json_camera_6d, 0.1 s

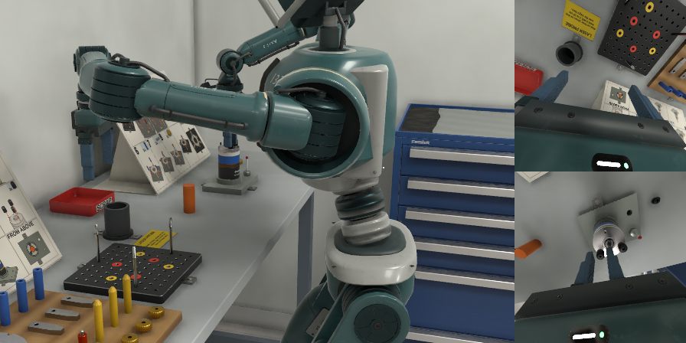R -71 -80 1823, 0 96 28, 39 -26 88, 23. L -319 -12 1396, -1 96 28, -10 28 -95, 110. Base. Camera 570, 1 -96 -28
{"right": {"position": [-0.071, -0.080, 1.823], "rotation": [-0.922, -0.111, 0.371, 0.387, -0.259, 0.885], "gripper": 0.023}, "left": {"position": [-0.319, -0.012, 1.396], "rotation": [0.995, 0.034, -0.096, -0.102, 0.279, -0.955], "gripper": 0.110}, "base": [0.000, 0.000, 0.000]}

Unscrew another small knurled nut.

{"right": {"position": [-0.071, -0.080, 1.823], "rotation": [-0.632, -0.218, 0.743, 0.775, -0.176, 0.607], "gripper": 0.023}, "left": {"position": [-0.319, -0.012, 1.396], "rotation": [0.995, 0.034, -0.096, -0.102, 0.279, -0.955], "gripper": 0.110}, "base": [0.000, 0.000, 0.000]}
